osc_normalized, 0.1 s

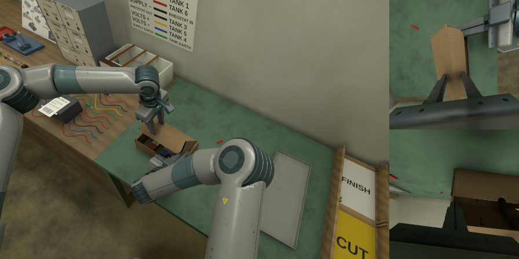R 646 5 956, 88 -16 -44, 19 98 2, 2. L 672 141 1035, 12 -1 -99, -98 14 -12, 46. Base. Camera 244 -118 1687, 59 14 -80, 36 -93 10

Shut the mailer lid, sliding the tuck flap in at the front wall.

[0.000, 0.000, 0.000, 0.000, 0.000, 0.000, 1.00, 0.000, 0.000, 0.000, 0.000, 0.000, 0.000, 0.29, 0.000, 0.000, 0.000]
